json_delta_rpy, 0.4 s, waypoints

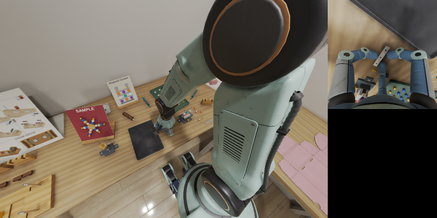R 284 35 0, -1 0 -100, 100 0 -1, 23, tips 0 -20 133, 17 10 132, -17 10 132. Base. Head -28 55. Camera 44 176 605, 51 -27 -82, -47 -88 0

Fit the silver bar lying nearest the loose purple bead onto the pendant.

{"arm": {"position": {"x": 0.3, "y": -0.2, "z": 0.2}, "grip": 0.10, "thumb": {"thumb_x": 0.0, "thumb_y": 5.0, "thumb_z": 0.0}, "index": {"index_x": -4.0, "index_y": -2.0, "index_z": 0.0}, "middle": {"middle_x": 4.0, "middle_y": -2.0, "middle_z": 0.0}}}
